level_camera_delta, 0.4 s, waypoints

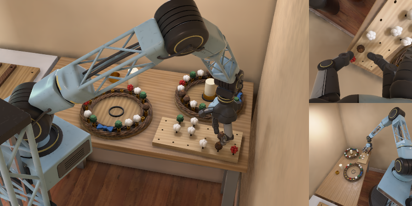R 267 1155 1205, 0 100 0, -30 0 95, 39, tips 0 -32 175, 30 125 157, 0 30 178, -30 124 157. Base. Camera 1271, 1 64 77, 100 -1 0

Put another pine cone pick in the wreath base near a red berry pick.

R499548500500500500499t500500500i500500500m500500500r500500501 B500500500
